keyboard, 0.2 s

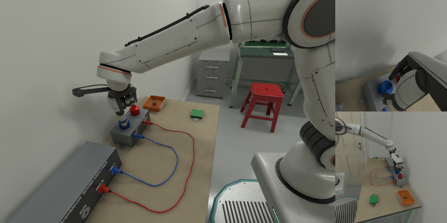R -214 399 514, -2 100 0, -34 0 94, 27, tips 20 33 176, 23 99 178, 9 64 89, -14 61 80, -31 59 73. Base. Camera 521, -4 59 80, 100 6 0

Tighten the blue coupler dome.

> d14 r36 s5 i1 j4 z21 thumb 1 -11 0 index 0 13 0 middle 0 0 6 ring 0 -3 8 little 0 -1 3
